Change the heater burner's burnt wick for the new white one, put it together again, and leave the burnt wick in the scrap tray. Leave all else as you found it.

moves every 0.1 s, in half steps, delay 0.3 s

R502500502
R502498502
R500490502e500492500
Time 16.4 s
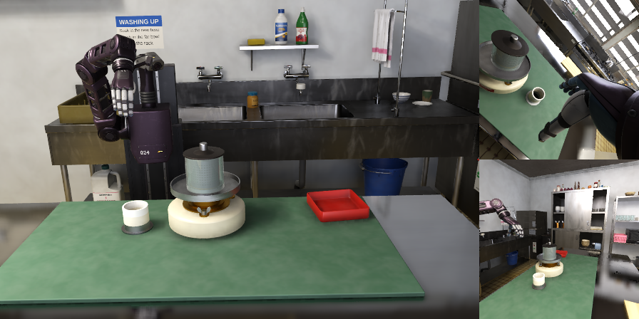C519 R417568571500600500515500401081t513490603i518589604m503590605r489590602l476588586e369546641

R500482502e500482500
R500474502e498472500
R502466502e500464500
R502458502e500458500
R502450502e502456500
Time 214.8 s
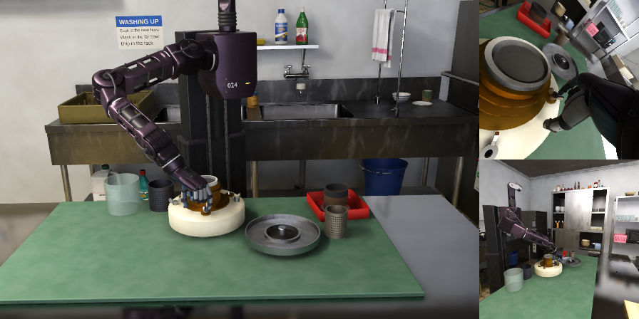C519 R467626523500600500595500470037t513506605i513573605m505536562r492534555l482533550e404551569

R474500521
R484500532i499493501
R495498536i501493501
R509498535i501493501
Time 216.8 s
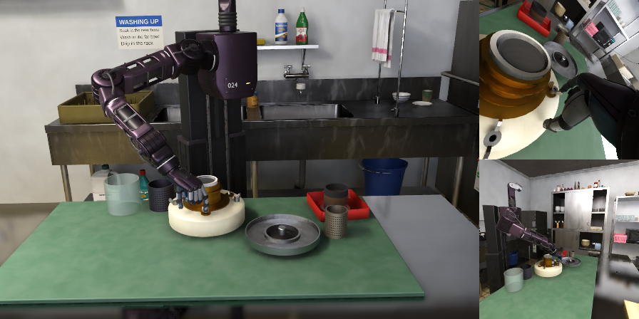C519 R464626522500600500595500470039t513506605i513577605m505536562r492534555l482533550e402551571

R516498531i502495501
R529500521
R536500509i501500500
R536500497i501502500
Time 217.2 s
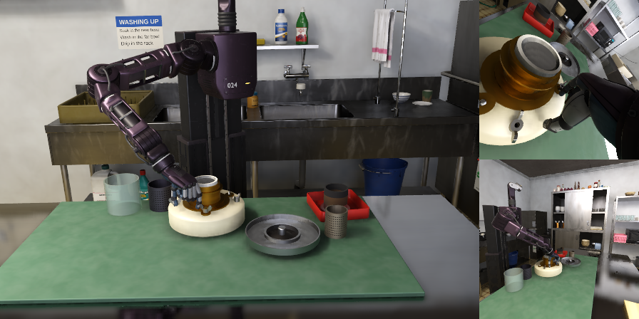C519 R461626528500600500595500469035t513506605i511571605m505536562r492534555l482533550e399547573

R532500488i500503500
R524500479i500503500
R513498475
R501498473
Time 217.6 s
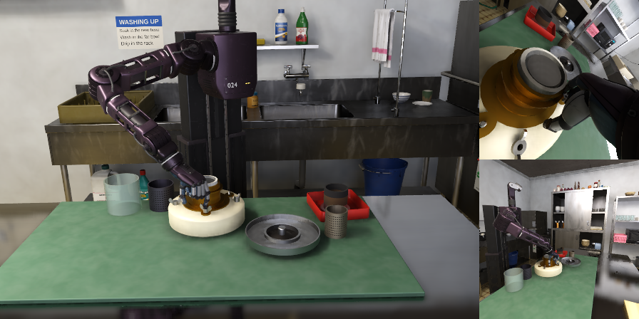C519 R467626530500600500595500469035t513506605i513570605m505536562r492534555l482533550e400549572

R489498474
R478498480i499501500
R469500486
R465500499
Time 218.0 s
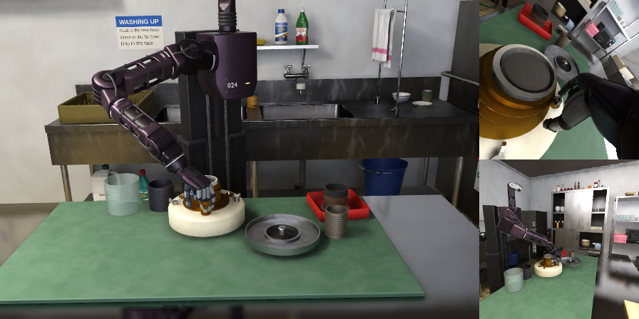C519 R470626525500600500595500470036t513506605i513572605m505536562r492534555l482533550e404552570

R465500511i498496500
R472500524
R481500530i499493500
R497500535i501492500
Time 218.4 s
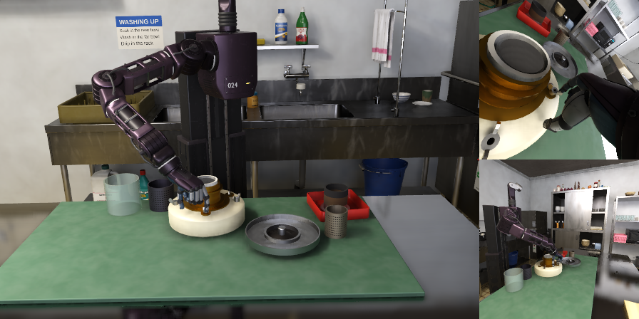C519 R465626522500600500595500470039t513506605i513577605m505536562r492534555l482533550e403551570

R509500535
R523498526i502496501
R534498516i502500501
R537500503i501503501
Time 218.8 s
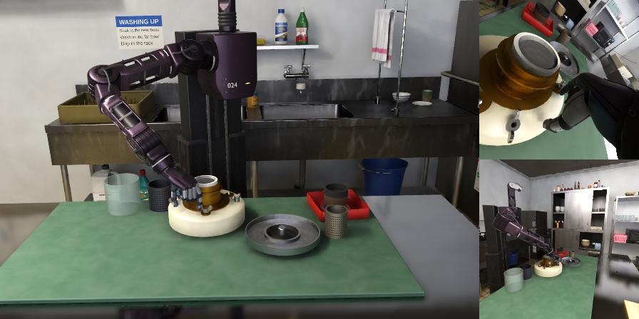C519 R461627527500600500595500469037t513506605i510573605m505536562r492534555l482533550e399548573

R535500493i500503500e515508485
R527500483i500503500
R519498474
R507500472
